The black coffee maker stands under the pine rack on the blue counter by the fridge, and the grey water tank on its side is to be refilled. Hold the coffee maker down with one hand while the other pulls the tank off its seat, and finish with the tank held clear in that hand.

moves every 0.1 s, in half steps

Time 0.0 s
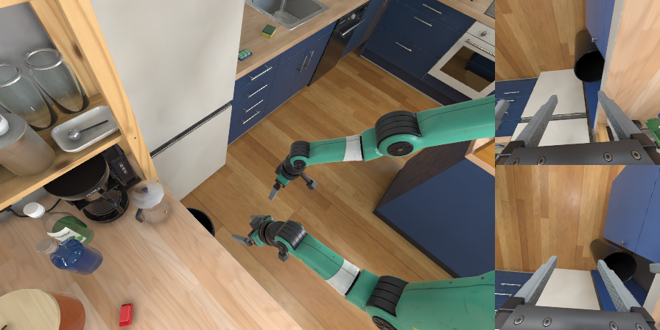C558 R560699344500600500432500427080e603595335 L527698308465588533432500427080e589618250

R500500500500500500460 L500500500500500500460
R496504504497498505460e512510504 L502492505504502502460
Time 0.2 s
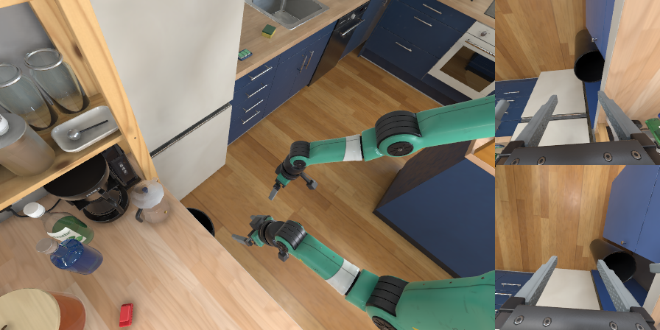C558 R560699344500600500432500427072e603595335 L527698308465588533432500427073e589618250

R491508513494496513460e526522511 L503482513509504504460
R485514526490492524463e548540520 L504466524513508509460
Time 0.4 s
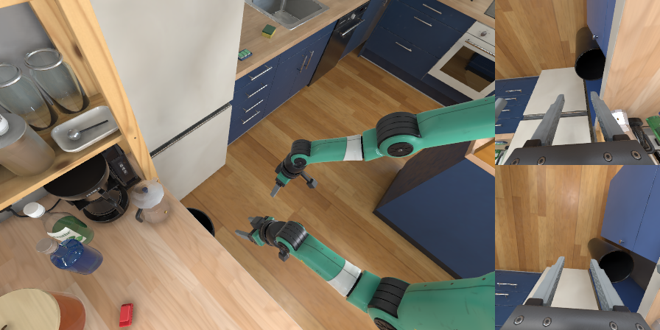C558 R559700345496600498433495426043e604596336 L527696309464586536431501428045e589618249

R480512539488490532500 L505454531519512512468
R483510547489488539500 L505446538522516515500
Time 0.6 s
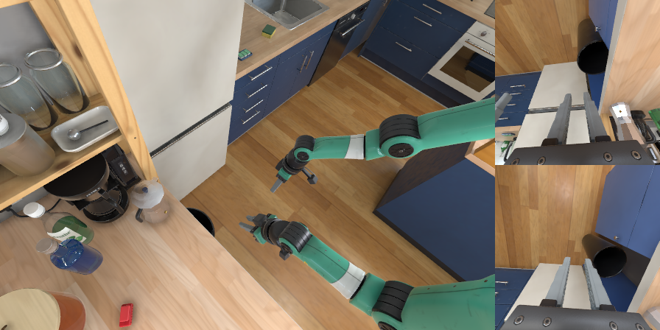C558 R558701349486599493436486424028e609600338 L527692312462583542428502431020e591618248

R488502552492486543500 L507444539524516514500
R496494554497486543500 L506442541524516514500
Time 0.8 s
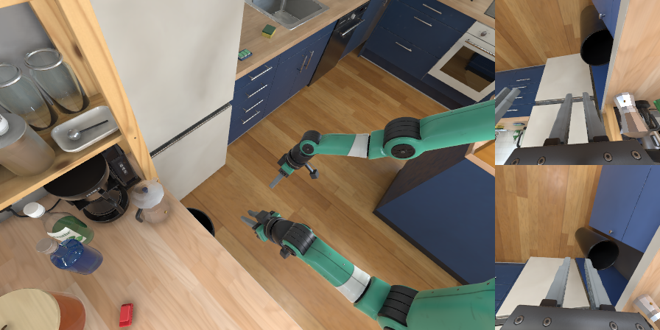C558 R557701353473596490442476422028e616604340 L528687316461577550424504435020e593618246

R502484555501486543500 L507442539524514514500
R509474554507488544500 L505440538523514516500
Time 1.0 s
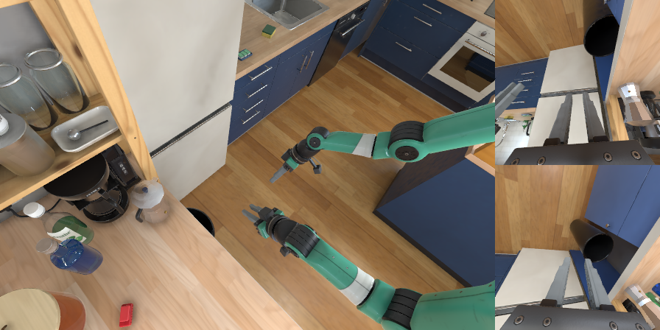C558 R557700358462592489449469420028e623608341 L528682319460572557421505439020e594618245

R514468552511488546500 L507442539523514516500
R518460549514488543500 L507440539524516514500
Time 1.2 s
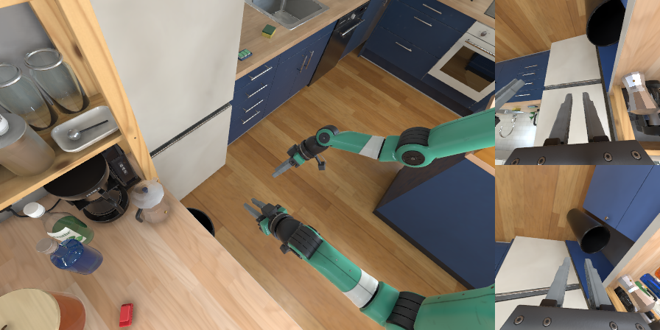C558 R558697363450586490457465417028e631612340 L529677323459566563418505442020e596617243

R522452546517488542500 L509442540524516514500
R525446544521490539500 L508440538524516514500
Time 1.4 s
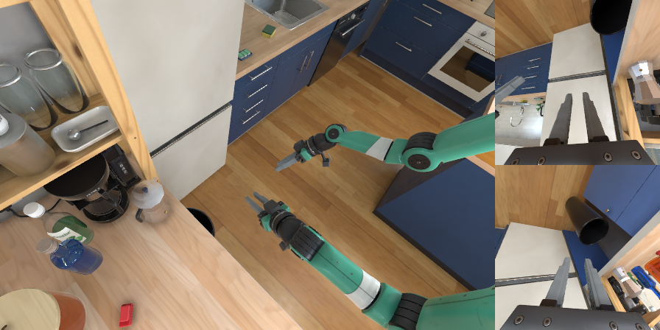C558 R560692367440579492464464414028e637614339 L530671326460559570415506447020e597617243

R529442541524492537500 L510440538524516514500
R530436539527494536500 L508440538524514514500
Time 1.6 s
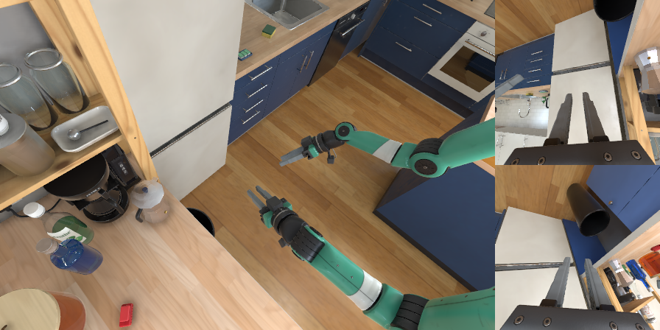C558 R563687371431573496470467410028e643616336 L531666330461552576413505452020e597617242

R531432537530496535500 L508440538524514514500
R533430537533498532500 L510440538523514516500
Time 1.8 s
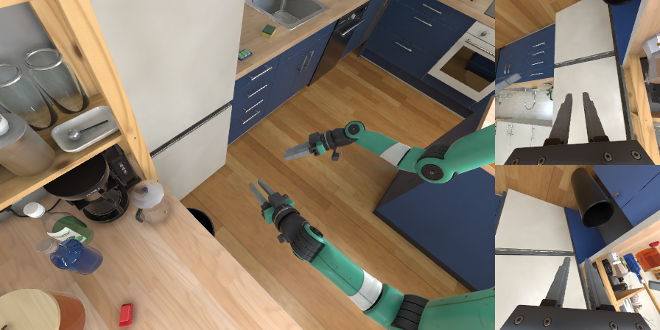C558 R565681374424565502475473407028e649617332 L531661333462545581411505456020e597617242

R535426537536500531500 L510438538523516516500
R536424536538502528500 L510438538526516515500
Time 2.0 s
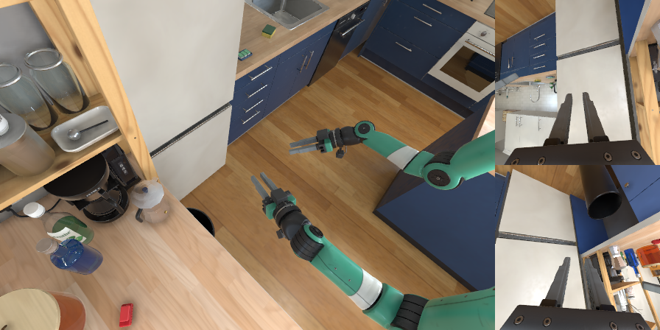C558 R568676376420559507476479405028e653618328 L532657335463539584409503459020e597617242

R537420534539504526500 L511440537526516515500
R535426529534506521500 L510444534522514513500
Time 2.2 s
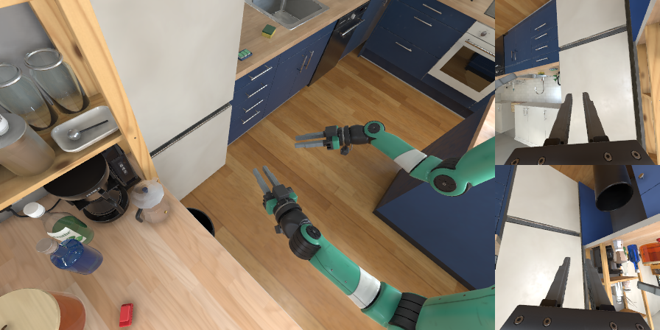C558 R572667380414549516477490403028e656618324 L533650339467529590406502465020e596617243

R530436524530506517500 L508452529519512512500
R522456515521504512500 L505466521513508509500
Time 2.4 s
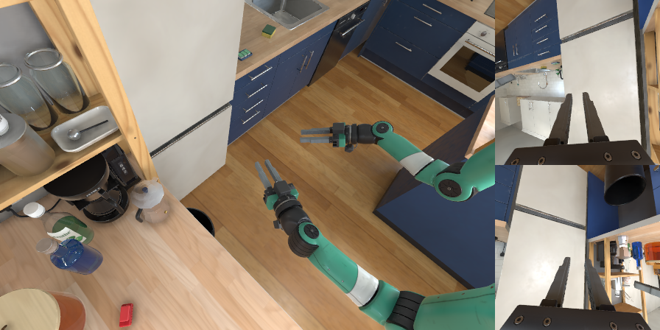C558 R575661382413543521475497403028e658618320 L534646342469523592405501468020e596617243

R512476508
hold
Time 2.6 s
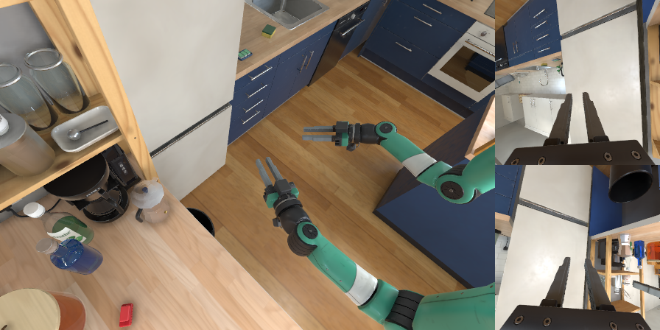C558 R576659383412541523475500403028e659618318 L534645343470521593405500469020e595617244

L500498500
R498502499
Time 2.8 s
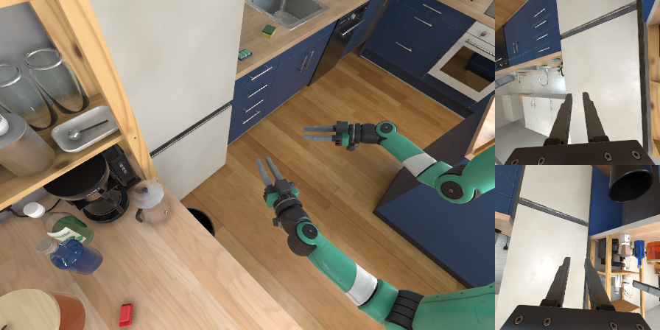C558 R576659383412541523475500403028e659618318 L534645343470520593405500469020e595617244

hold
B502499503
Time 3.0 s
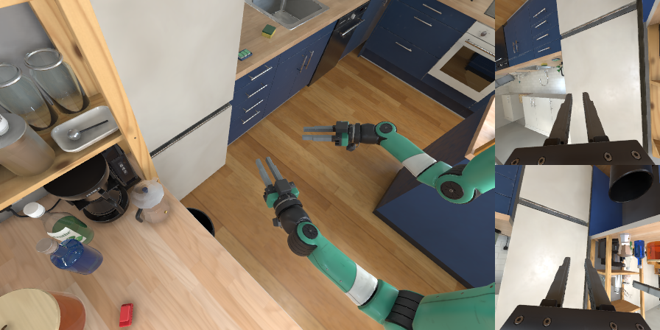C558 R576660383412541523475500403028e659618318 L534645343470520593405500469020e595617244

B509497511
B518495522
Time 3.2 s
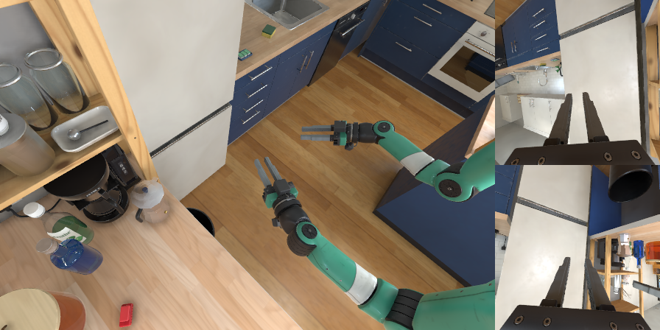C558 R573660384411541521477500403028e658618320 L532645343468521592406500467020e595617245

B528492534
B536490545
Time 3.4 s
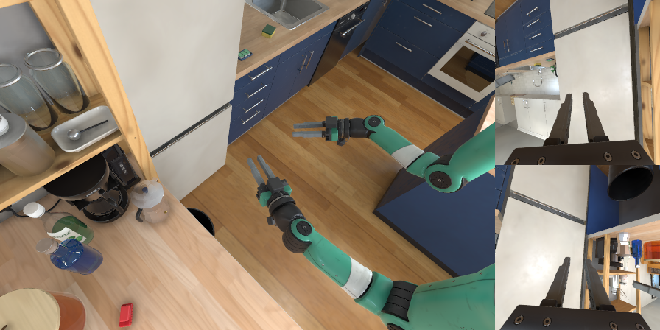C558 R564660387410541517482500402028e654618326 L526645343463521591407500462020e594617248

B544488554
B551486562
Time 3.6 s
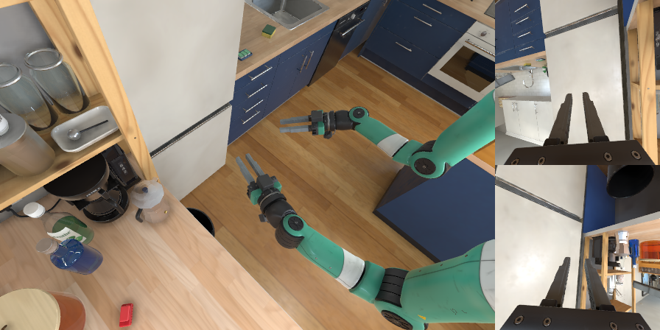C558 R551660390409541509490500401028e646618336 L516645344456521587411500455020e593617254

B557485570
B562485576
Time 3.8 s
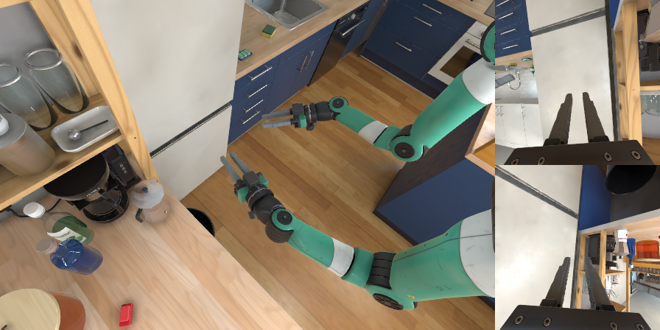C558 R535660393409541500500500400028e635618348 L505645343447521582416500446020e590617261

B565484580
B567484582
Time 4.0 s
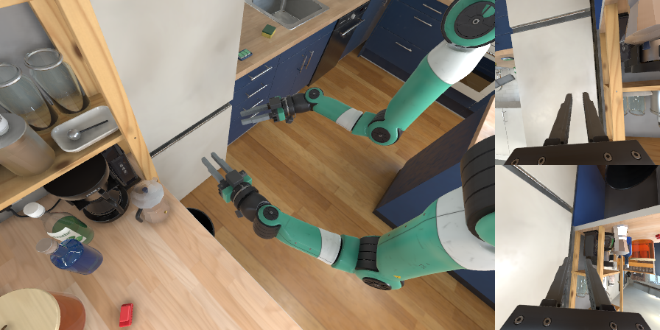C558 R515660394409541489512500401028e621618361 L491644341438520576423500436020e586617270

B568484583
B567484583
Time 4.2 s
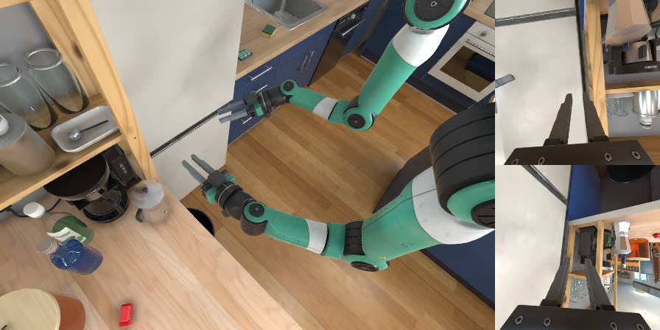C558 R495660392411541478524500403028e604618372 L478645337429521568431500428020e580617278

B565484581
B562485576
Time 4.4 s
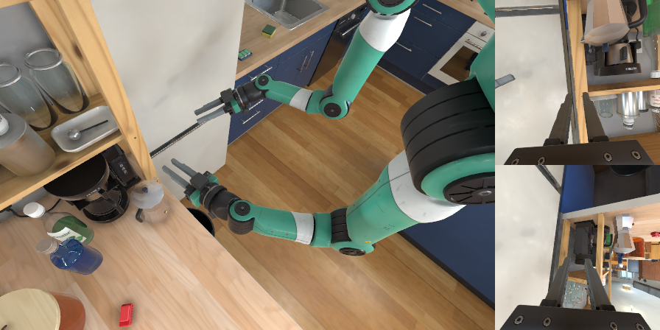C558 R477660389414541468535500406028e587618382 L466645332422521559440500420020e574617285

B557486570
B551487563
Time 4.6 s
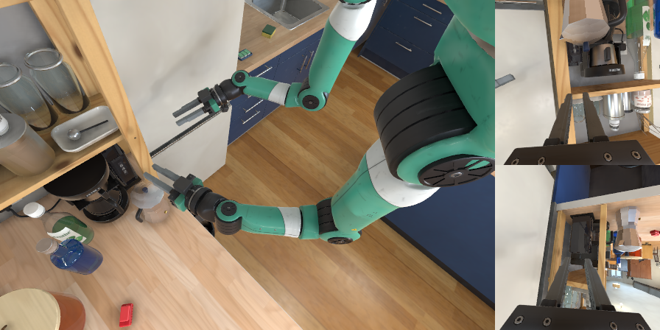C558 R464660385417541462542500409028e570618388 L458644328418520553446500416020e568617290

B544488555
B537489546
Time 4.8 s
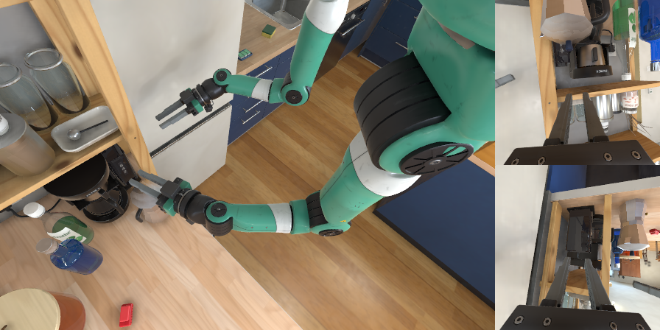C558 R449660379421541454551500414028e557618392 L448644321413520544455500411020e563617294

B529491536
B517497525
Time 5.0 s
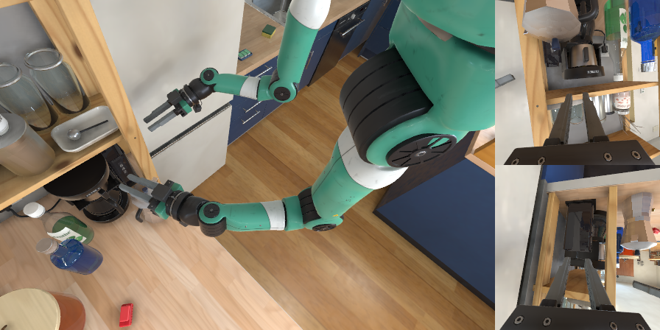C558 R442660376424541450555500416028e548618394 L444644318411520540459500409020e559617297

B506501513
hold
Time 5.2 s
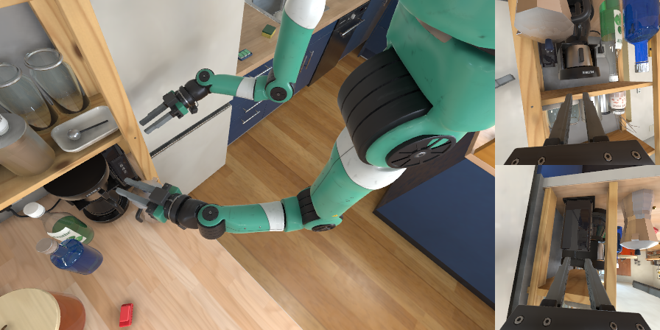C558 R441660373425541449556500417028e545618394 L444645316410521539460500408020e558617297

hold
hold
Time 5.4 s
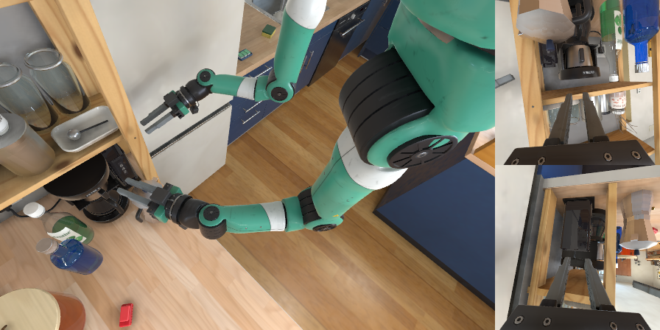C558 R441660374424541449556500417028e545618394 L444645316410520539460500408020e559617297

L500500500
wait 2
R486506479501494498500 L473502509
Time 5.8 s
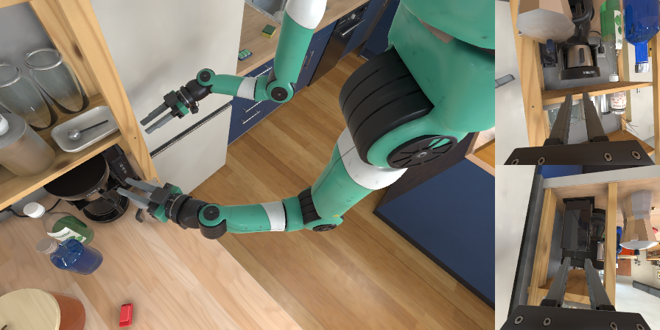C558 R441660374424541449556500417028e545618394 L444645316410521539460500408020e559617297

R469512455504486497500 L445506520
R450518430505478494500 L411508532
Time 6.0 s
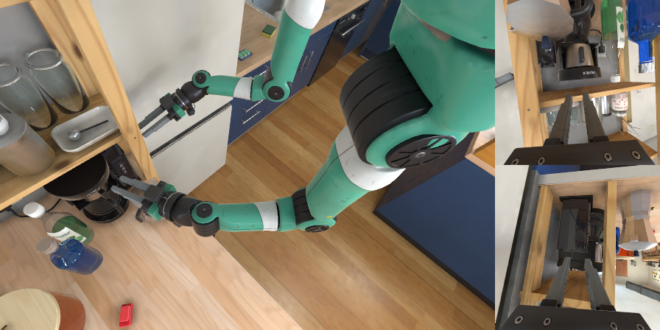C558 R439661371426542447559500419028e542618395 L440645317410520539460500408020e555618296

R441522417506474492500 L395512540
R437528411506474492500 L387514542
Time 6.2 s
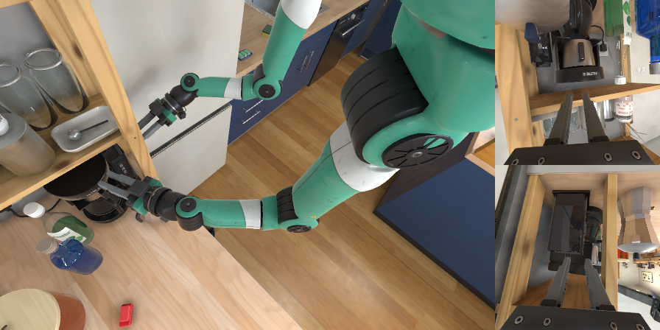C558 R434663364432544442564500424028e535618395 L431646321410520539460500408020e546618296

R437532411506476492500 L387514542
R447534427504482496500 L402516536
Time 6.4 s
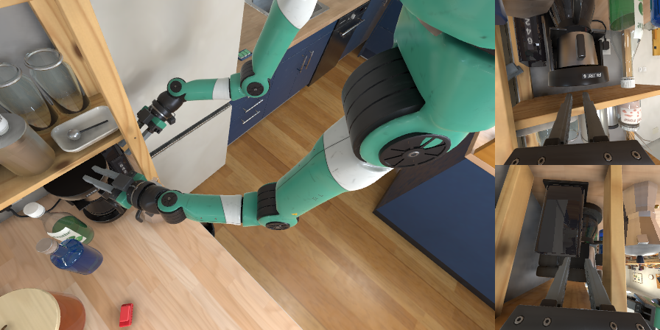C558 R428665356437547438570500429028e525617395 L421647324410520539460500408020e535617297

R456532445504490497500 L421516528
R469526463 L445518520
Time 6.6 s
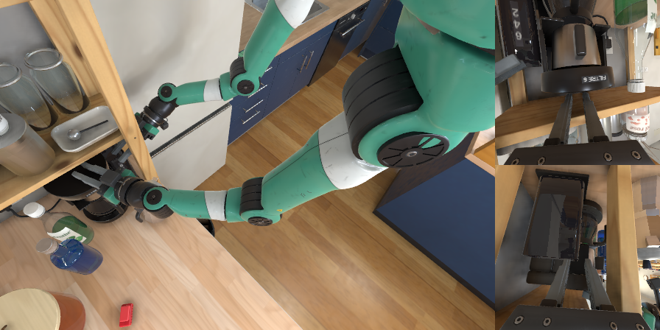C558 R423669349440548436573500432028e517615394 L412649328410520539460500408020e526615298

R477520475 L464520514
R484516483 L480520508
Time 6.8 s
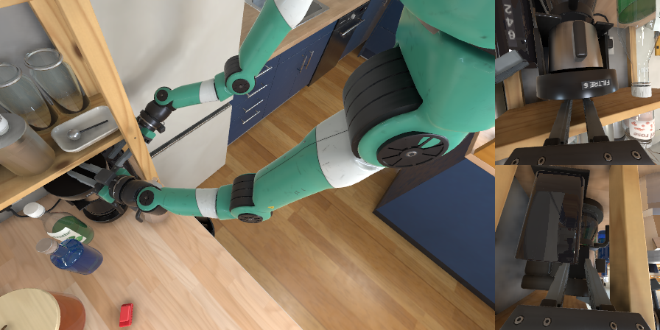C558 R422671347440548436573500432028e513613393 L409650329410520539460500408020e521613299

R489512490 L491518504
R495508493 L497512501
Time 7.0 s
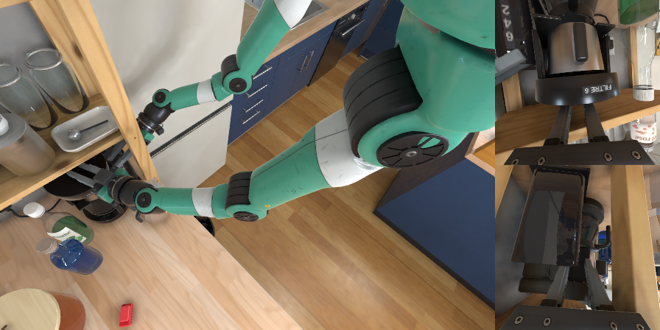C558 R421671346440548436573500432028e511613392 L408651329410520539460500408020e518612299

R496502498 L500510500
hold
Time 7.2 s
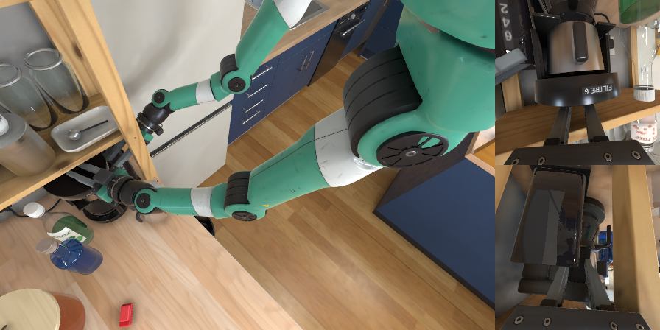C558 R420672346440548436573500432028e510612392 L408651329410519539460500408020e518611299

hold
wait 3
R504502502
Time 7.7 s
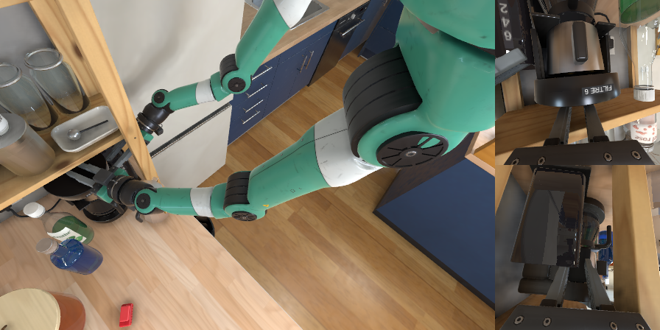C558 R420672346440548436573500432028e510612392 L408651329410519539460500408020e518611299

hold
hold
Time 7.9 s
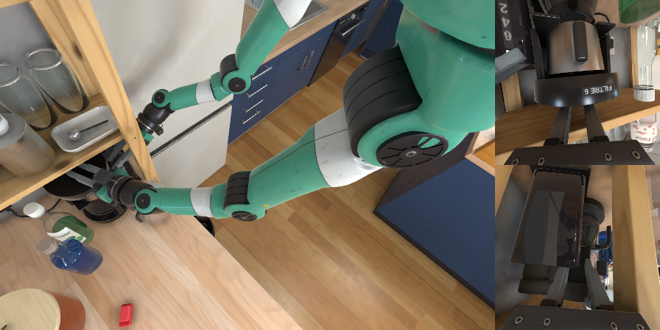C558 R420672346440548436573500432028e510612392 L408651329410519539460500408020e518611299

hold
R501500498500500500472
hold
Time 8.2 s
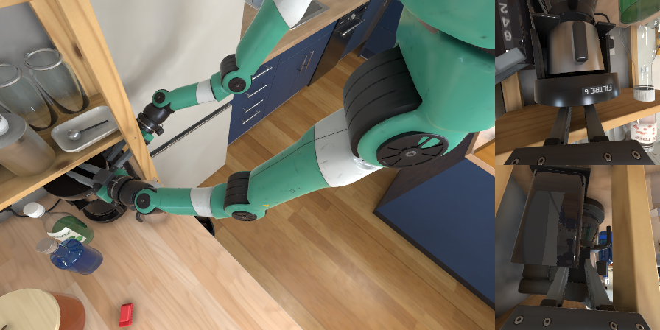C558 R420672346440548436573500432028e510612392 L408651329410519539460500408020e518611299

hold
R502500501
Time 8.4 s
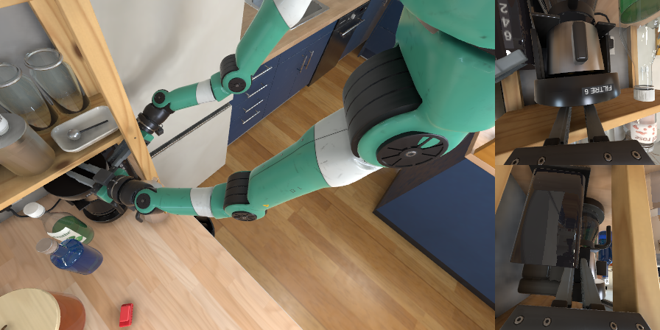C558 R420672346440548436573500432004e510612392 L408651329410519539460500408020e518611299

hold
hold
hold
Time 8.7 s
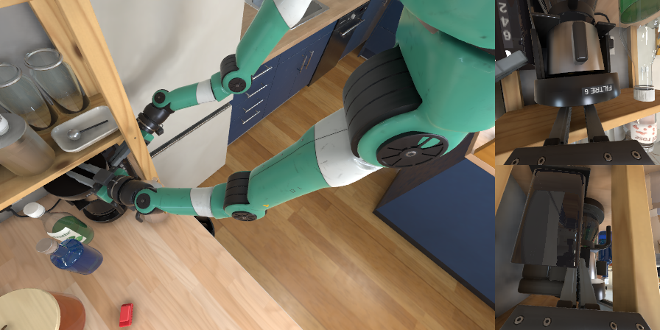C558 R421672346440548436573500432003e510612392 L408651329410519539460500408020e518611299

R502494501
R503486504
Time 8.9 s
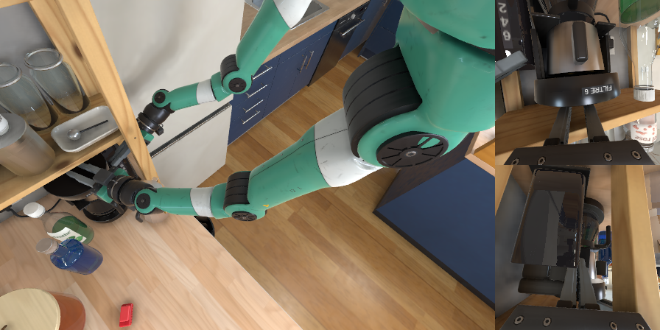C558 R421671346440549436573500432003e511612392 L408651329410519539460500408020e518611299

R507478508
R513476515500502500500
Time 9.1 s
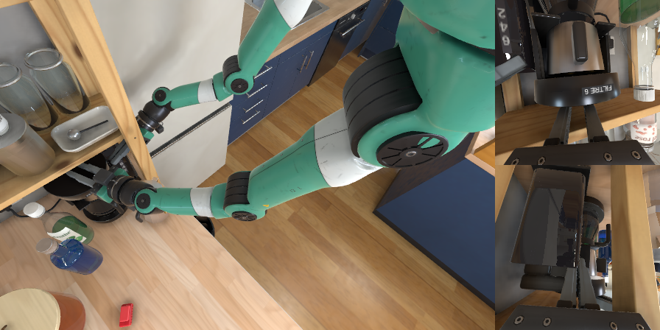C558 R421669347440549436573500432003e512613392 L408651329410519539460500408020e518611299

R523474529500504500500
R534472544500508500500
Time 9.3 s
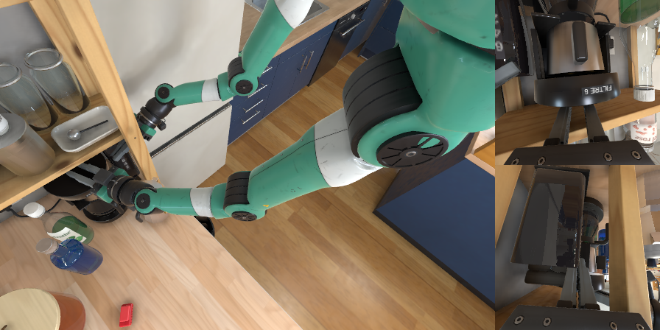C558 R423667349440549437572500431003e516614393 L408651329410519539460500408020e518611299

R548470562500516500500
R556468572497526501500
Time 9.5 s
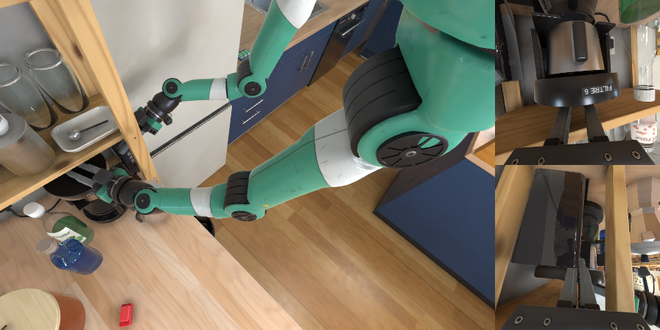C558 R426665353438549439570500428003e523616394 L408651329410519539460500408020e518611299

R557470575499534502500
R554472571499538502500
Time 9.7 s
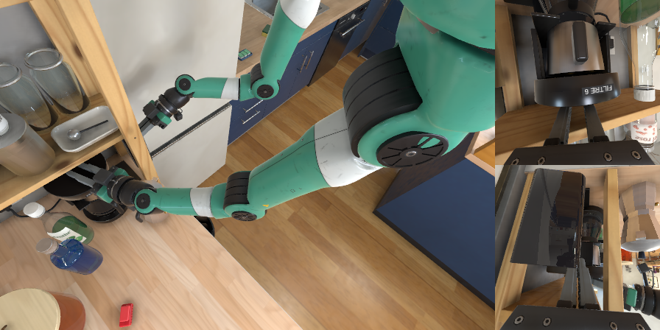C558 R432662362430549448560500420003e533618395 L408651329410519539460500408020e518611299

R550474570499538502500
R548476566499538502500
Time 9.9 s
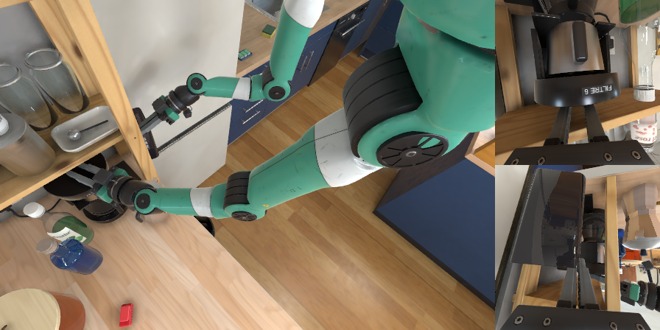C558 R437659368425549456550500414003e541618395 L408651329410519539460500408020e518611299

R542480559499534502500
R535482546499528502500
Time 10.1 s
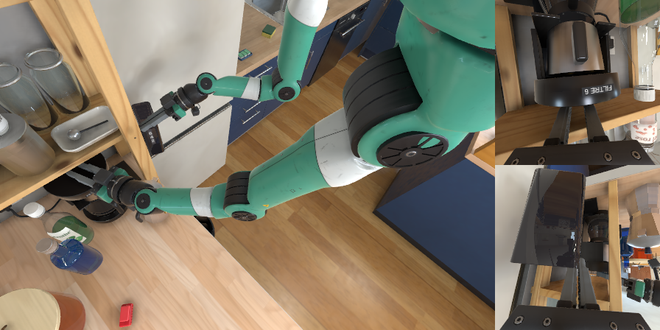C558 R440658372421549462543500410003e549617395 L408651329410519539460500408020e518611299

R521490530
R509494513500508500500
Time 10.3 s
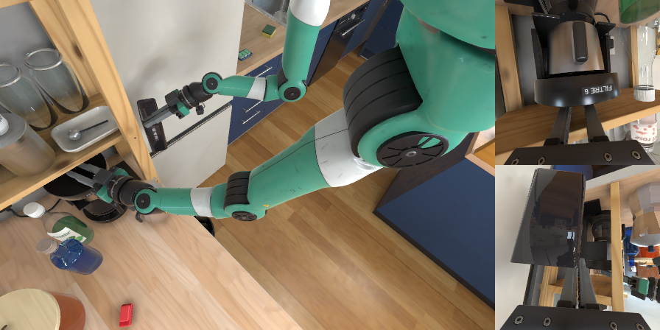C558 R442657376419548467537500407003e553617395 L408651329410519539460500408020e518611299

hold
hold
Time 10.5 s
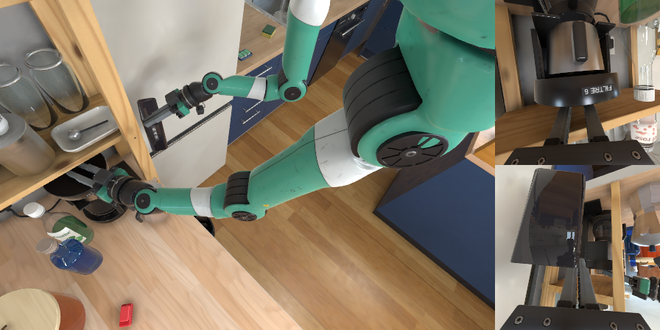C558 R442656376418549468536500407003e553617395 L408651329410519539460500408020e518611299

hold
L511498496
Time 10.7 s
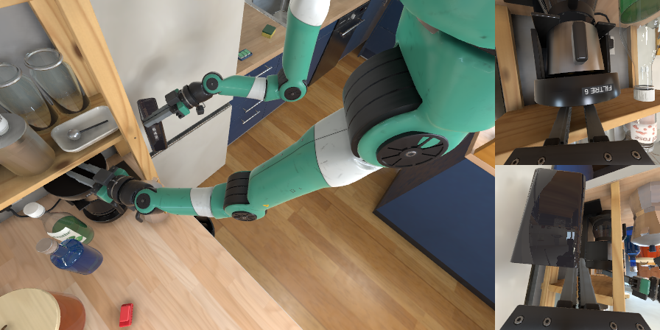C558 R442656376418549468536500407003e553617395 L408651329410519539460500408020e518611299

L525486490
L555476474
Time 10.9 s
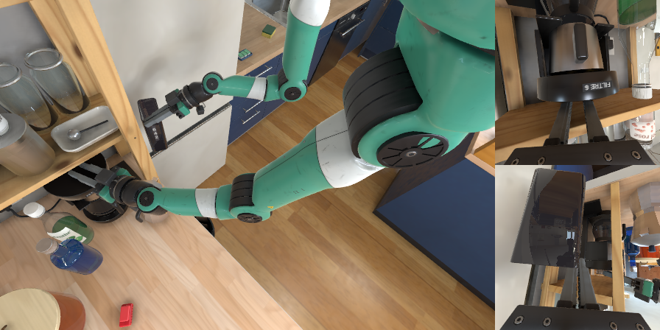C558 R442657376419549468536499407003e553617395 L410650328410520539460500408020e520613299

R500500500 L584470461
L609474451
